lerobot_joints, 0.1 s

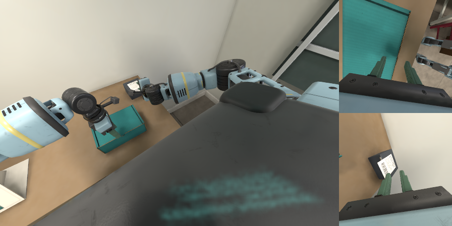R joints 89 41 -97 99 -1 -58 10, 650 -209 152, 92 -1 -38, 38 -8 92, 24. L joints 98 17 -93 87 89 -78 -20, 468 13 121, -9 -13 -99, -100 1 9, 51. Torso joints 476. Base. Camera 125 -43 587, 48 -35 -80, -59 -81 0
{"right_j1.pos": 88.7, "right_j2.pos": 41.3, "right_j3.pos": -97.1, "right_j4.pos": 98.9, "right_j5.pos": -0.5, "right_j6.pos": -57.9, "right_j7.pos": 10.4, "right_grip.pos": 22, "left_j1.pos": 98.0, "left_j2.pos": 16.9, "left_j3.pos": -93.0, "left_j4.pos": 87.4, "left_j5.pos": 88.8, "left_j6.pos": -78.5, "left_j7.pos": -20.1, "left_grip.pos": 46, "t1.pos": 475.6, "forward.pos": 0.0, "left.pos": 0.0, "turn_left.pos": 0.0}

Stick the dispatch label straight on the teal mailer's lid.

{"right_j1.pos": 89.4, "right_j2.pos": 40.7, "right_j3.pos": -98.4, "right_j4.pos": 96.7, "right_j5.pos": -1.7, "right_j6.pos": -55.2, "right_j7.pos": 7.3, "right_grip.pos": 22, "left_j1.pos": 98.0, "left_j2.pos": 16.9, "left_j3.pos": -92.9, "left_j4.pos": 87.4, "left_j5.pos": 88.8, "left_j6.pos": -78.5, "left_j7.pos": -20.1, "left_grip.pos": 46, "t1.pos": 475.7, "forward.pos": 0.0, "left.pos": 0.1, "turn_left.pos": 0.0}
